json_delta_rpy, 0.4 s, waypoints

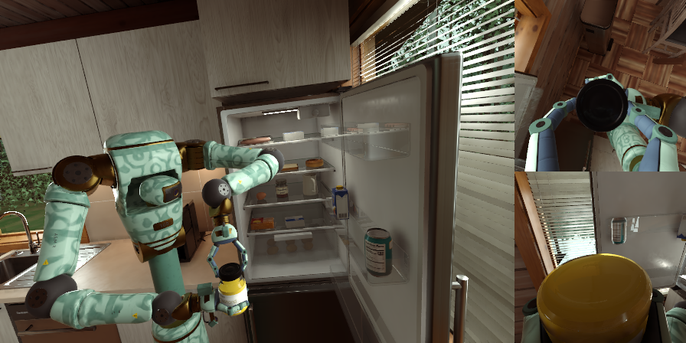R 397 41 1289, 62 79 0, -79 62 0, 30, tips 0 -25 95, 0 16 95. L 382 23 1355, 38 -20 -90, -50 -87 -2, 43, tips 0 28 96, 0 -25 96. Camera 791 -221 1661, -74 64 -20, 67 73 -12

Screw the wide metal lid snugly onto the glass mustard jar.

{"right": {"position": {"x": 0.0, "y": -0.2, "z": 0.3}, "rotation": {"roll": -0.1, "pitch": 0.1, "yaw": 0.0}, "grip": 0.18, "thumb": {"thumb_x": 0.0, "thumb_y": 24.7, "thumb_z": -7.8}, "index": {"index_x": 0.0, "index_y": -36.1, "index_z": -22.1}}, "left": {"position": {"x": -0.4, "y": 0.4, "z": -4.4}, "grip": 0.33, "thumb": {"thumb_x": 0.0, "thumb_y": -35.7, "thumb_z": -15.5}, "index": {"index_x": 0.0, "index_y": 44.4, "index_z": -29.9}}}
